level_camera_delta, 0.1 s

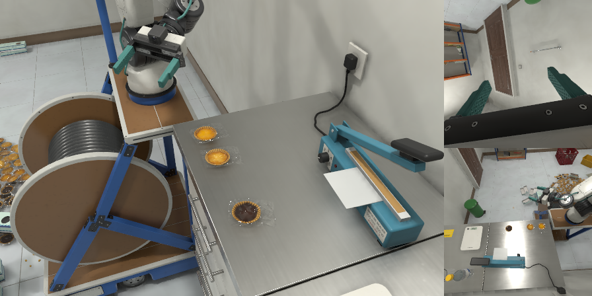R -188 404 736, -39 27 -88, 92 11 -38, 101. Camera 686, -1 64 77, 100 2 0

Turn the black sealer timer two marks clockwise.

R527513497511503485495
